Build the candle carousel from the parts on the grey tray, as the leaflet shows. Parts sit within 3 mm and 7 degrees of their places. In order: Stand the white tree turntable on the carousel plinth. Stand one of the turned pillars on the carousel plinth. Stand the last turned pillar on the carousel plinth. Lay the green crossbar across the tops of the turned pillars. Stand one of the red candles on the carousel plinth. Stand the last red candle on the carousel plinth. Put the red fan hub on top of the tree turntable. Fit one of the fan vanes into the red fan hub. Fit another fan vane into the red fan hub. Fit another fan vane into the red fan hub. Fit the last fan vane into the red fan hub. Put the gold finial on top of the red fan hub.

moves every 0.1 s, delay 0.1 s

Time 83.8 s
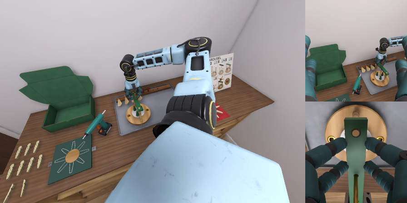C549 R471619364500600501593500538021t519481630i519519630m481518630r481481630e544545348 L419492233499507600600501501112t519566631i519434631m481434631r481566631e404560159 E437549

Ri500487495r500513495
Rt500503499i500494498m500494498r500506498
Rt500499500i500501500m500501500r500499500
Rt500498500i500502500m500502500r500498500
Rt500496500i500504500m500504500r500496500
Rt500496500m500504500
Ri500503500r500497500
Rt500498500i500503500m500503500r500497500
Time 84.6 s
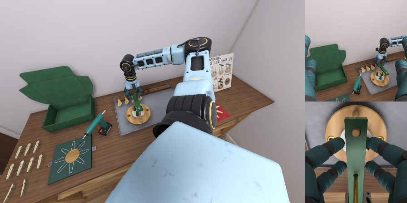C549 R471619364500600501593500538029t519477630i519522630m481522630r481477631e544545348 L419492233499507600600501501112t519566631i519434631m481434631r481566631e404560159 E437549

Rt500498500
R501493499t500498501m500502501
R501483499
R501467499
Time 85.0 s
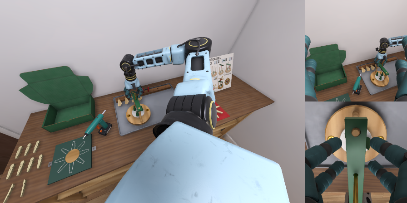C549 R472618364500600501593500538035t519474631i519525631m481525631r481475631e544545348 L419492233499507600600501501112t519566631i519434631m481434631r481566631e404560159 E437549

R500452499i500501501
R503448504501499500500
R506454514503498501500
R511476527506495503500
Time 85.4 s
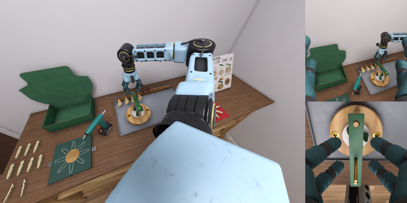C549 R472605365499600501592500538036t519474631i519526631m481526631r481474631e546546347 L419492233499507600600501501112t519566631i519434631m481434631r481566631e404560159 E437549

R515502540508493504500
R519523549510491505500e514541494
R521535553510491506500e513542492
R522539555511491506500e514537490
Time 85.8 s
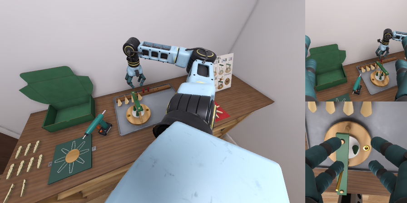C549 R475605378494599509589501545036t519474631i519526631m481526631r481474631e550554346 L419492233499507600600501501112t519566631i519434631m481434631r481566631e404560159 E437549

R522540555512491506500e512531490
R522541555512490506500e509524491
R521541555513490506500e507519492
R521541554512490507500e503515495
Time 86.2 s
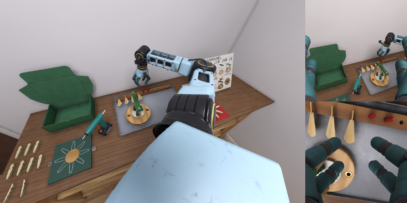C549 R481617395486597518584502554036t519474631i519526631m481526631r481474631e554565343 L419492233499507600600501501112t519566631i519434631m481434631r481566631e403560159 E437549

R521540554512490507500e499511498
R519535548511491506500e497507500
R516528540510493505500
R512519528508495503500
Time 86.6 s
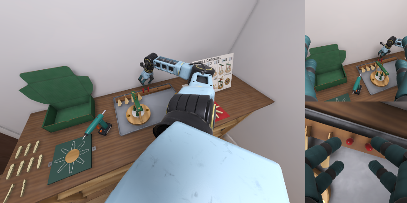C549 R487629411476593527578502563036t519474631i519526631m481526631r481474631e554568342 L419492233499507600600501501112t519566631i519434631m481434631r481566631e403560159 E437549

hold
hold
R502501501
hold
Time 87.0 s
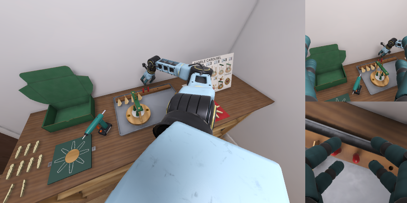C549 R489633417474591531576500565036t519474631i519526631m481526631r481474631e553569343 L419492233499507600600501501112t519566631i519434631m481434631r481566631e403560159 E437549

hold
R500499499t500502500i500498500m500498500
R499500499497498497500t500506500i500494500m500494500r500504501
R500500500494496494500
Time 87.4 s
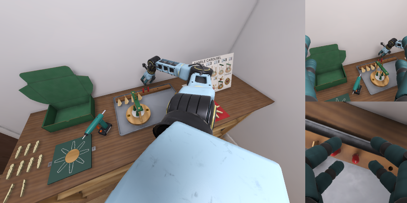C549 R489633417474591531576500566034t519475631i519525631m481525631r481474631e553569343 L419492233499507600600501501112t519566631i519434631m481434631r481566631e403560159 E437549

R500501500490494490500r500504501
R499501501488492488500t500503499i500495499m500496499r500504499
R497503500486490486500t500501500i500499500m500499500r500502500
R494505499486489485500
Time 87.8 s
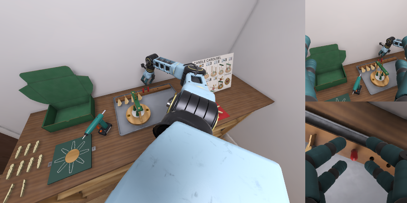C549 R490634418482596520571499570023t519480631i519519631m481519631r481479631e546571345 L419492233499507600600501501112t519566631i519434631m481434631r481566631e403560159 E437549

R493516498488491487500t500499500i500501500m500501500
R494527497491493490500
R497533497
R499531498
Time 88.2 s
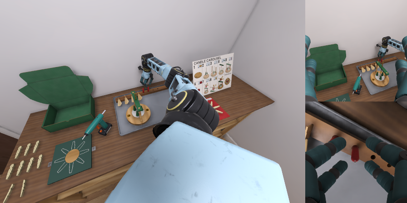C549 R488640417493600505564500577024t519480631i519520631m481520631r481480631e530576347 L419492233499507600600501501112t519566631i519434631m481434631r481566631e404560159 E437549

R500522498
hold
hold
hold
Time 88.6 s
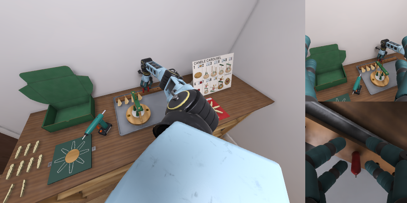C549 R488647417495600504563500577024t519480631i519520631m481520631r481480631e523578346 L419492233499507600600501501112t519566631i519434631m481434631r481566631e404560159 E437549

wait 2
Rt500504500i500495500m500495500r500506500
hold
Rt500504500i500495500m500495500r500506500
R501499498t500504500i500495500m500495500r500506500
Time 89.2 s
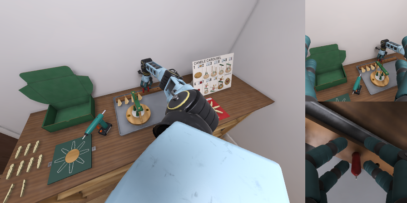C549 R488647417495600504563500577018t519483631i519517631m481517631r481483631e523578346 L419492233499507600600501501112t519566631i519434631m481434631r481566631e404560159 E437549

Rt500504500i500495500m500495500r500506500
Rt500504500i500495500m500498500r500501499
Rt500505500i500495500m500500499
Rt500505500i500495500m500500499
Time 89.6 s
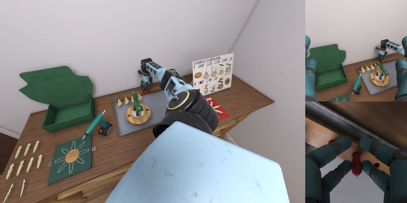C549 R488647417495600504563500577008t519487631i519512631m481514632r481487632e523578346 L419492233499507600600501501112t519566631i519434631m481434631r481566631e404560159 E437549

Rt500505500i500495500
Rt500505500i500495500
Rt500500499i500498499m500498499r500502499
Rt500503498i500494497m500493498r500507498
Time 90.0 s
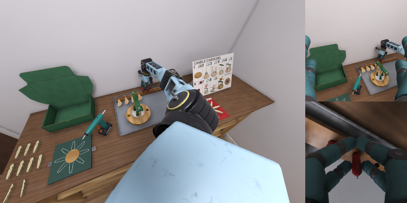C549 R488647417495600504563500577000t519493631i519507632m481515631r481486631e523578346 L419492233499507600600501501112t519566631i519434631m481434631r481566631e404560159 E437549

Rt500502498i500496497m500495498r500505498
Rt500502499m500496499
Rm500496499
hold
Rr500504499
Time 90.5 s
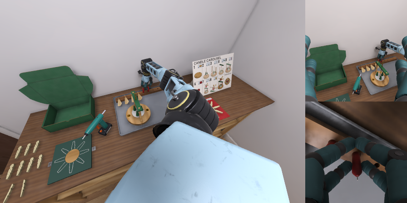C549 R488647417495600504563500577000t519493630i519506630m481514631r481487631e523578346 L419492233499507600600501501112t519566631i519434631m481434631r481566631e404560159 E437549

hold
hold
hold
hold
R501487499
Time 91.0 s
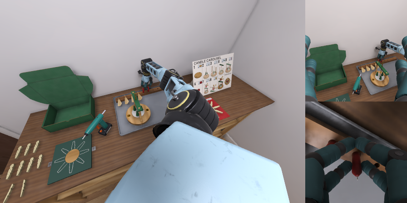C549 R488647417495600504563500577000t519493630i519506630m481514631r481487631e523578346 L419492233499507600600501501112t519566631i519434631m481434631r481566631e404560159 E437549

R500474498
R497456497
R493443494500499500500
R481437487500498500500
